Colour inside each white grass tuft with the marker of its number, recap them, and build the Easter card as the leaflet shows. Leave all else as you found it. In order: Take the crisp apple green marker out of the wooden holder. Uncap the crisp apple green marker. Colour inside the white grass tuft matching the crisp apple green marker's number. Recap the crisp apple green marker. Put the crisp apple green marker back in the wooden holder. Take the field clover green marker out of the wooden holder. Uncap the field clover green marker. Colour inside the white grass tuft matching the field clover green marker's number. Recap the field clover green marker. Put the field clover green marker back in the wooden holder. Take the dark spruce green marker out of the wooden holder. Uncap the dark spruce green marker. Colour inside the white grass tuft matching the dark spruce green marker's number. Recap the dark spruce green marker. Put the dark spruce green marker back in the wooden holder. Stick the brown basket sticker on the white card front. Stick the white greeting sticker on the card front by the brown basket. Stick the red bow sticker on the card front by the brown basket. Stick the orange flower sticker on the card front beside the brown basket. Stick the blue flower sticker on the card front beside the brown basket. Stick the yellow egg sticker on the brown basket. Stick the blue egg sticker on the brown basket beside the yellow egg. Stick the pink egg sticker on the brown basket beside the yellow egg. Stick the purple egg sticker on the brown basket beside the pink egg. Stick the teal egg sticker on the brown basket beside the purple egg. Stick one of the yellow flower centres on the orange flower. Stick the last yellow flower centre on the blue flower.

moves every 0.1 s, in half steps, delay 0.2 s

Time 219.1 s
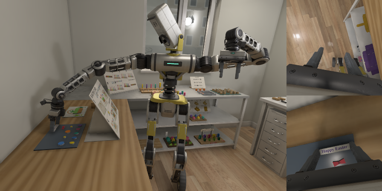C517 R367619465480598497484500599083e425532511 L604531439489594468406500533059e672505486

R500494591506500479500
R502500602506500479500
R506500604505500483500
R511500601502498486500
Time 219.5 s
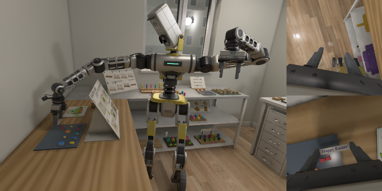C517 R367617481492600501484498599083e422530522 L604531439489594468406500533059e672505486

R515500603498500488500
R520498601498500495500
R525494598496500500500
R530490596495500507500e520474616
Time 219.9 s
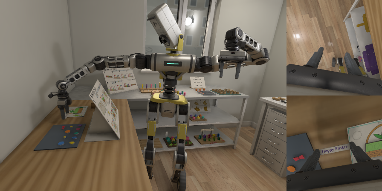C517 R370617503501600501484499599083e421525540 L604531439489594468406500533059e672505486

R534488593496500511500e534476619
R540490589496500516500e544470610
R541494585496500520500e546466594
R537504573498498521500e543468571
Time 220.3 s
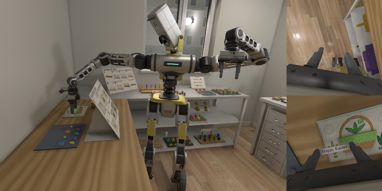C517 R376614524494600498483501599083e428519565 L604531439489594468406500533059e672505486

R530512553500498517500e533480548
R520516532500500511500e515490521
R511514515
R504508506499500502500
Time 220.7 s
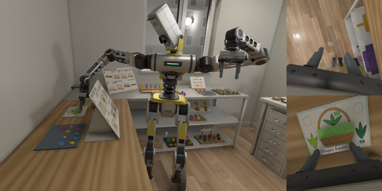C517 R384616538481598497483500598083e435514576 L604531439489594468406500533059e672505486

hold
hold
hold
R500508500
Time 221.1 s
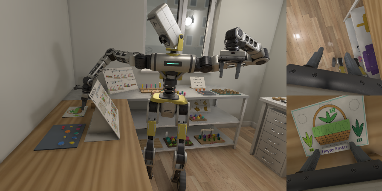C517 R385617539479598496483500598083e436514577 L604531439489594468406500533059e672505486

R500514500
R500520500
R500522500
R500518500
R500510500
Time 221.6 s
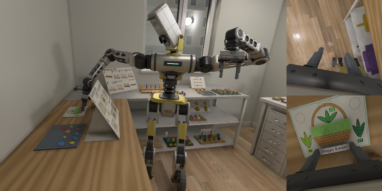C517 R385620539479598496483500598083e434516575 L604531439489594468406500533059e672505486

R500506500
R500502500500500500510
R500500500500500500508
hold
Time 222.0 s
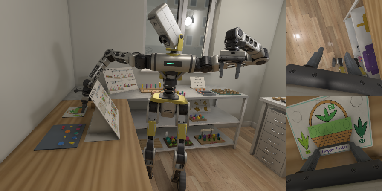C517 R385622539479598496483500599083e433516574 L604531439489594468406500533059e672505486

hold
R498498499
R494486500
R488474497
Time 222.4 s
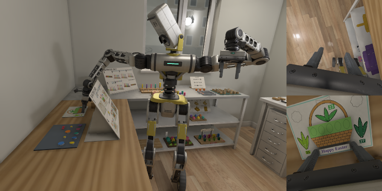C517 R385622539479598496483500598091e433516574 L604531439489594468406500533059e672505486

R492478499
hold
R500498500
R500500500500500500460
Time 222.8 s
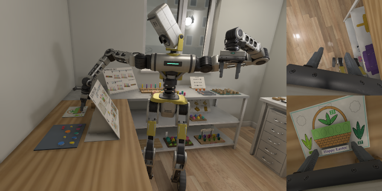C517 R383618539479598496483500598091e434515575 L604531439489594468406500533059e672505486

R500500500500500500460
R500500500500500500460
R500500500500500500473
hold
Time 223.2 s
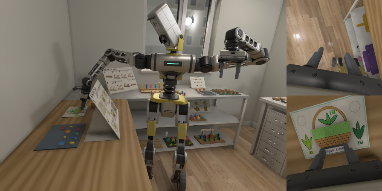C517 R383618539479598496483500598037e434515575 L604531439489594468406500533059e672505486

hold
R500502500
R500510500
R500518500
R500520500
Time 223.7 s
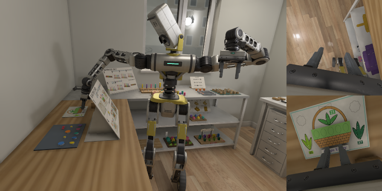C517 R383619539479598496483500599024e434515574 L604531439489594468406500533059e672505486

R500514500
R500508500
R500508500
hold
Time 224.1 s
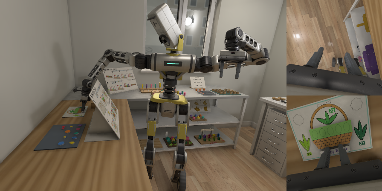C517 R383622539479598496483500599024e433516573 L605531439488594468406500533059e672505486

hold
R500500500
R500492500e505502509
R499484497
R496478494500498500512
R489474480500498496500
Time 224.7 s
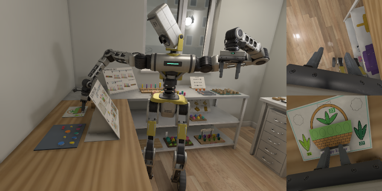C517 R383621539479598496483500599024e434516574 L604531439489594468406500533059e672505486

R478472463499498491523
R467480442499496487500
R461492426500494485500
R461502415502494486500
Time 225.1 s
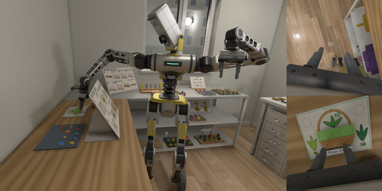C517 R379615533483599496481501598047e431517570 L604531439489594468406500533059e672505486

R465508410503496488500
R473508407503496493500
R480506406503494499500
R491502404501494507500
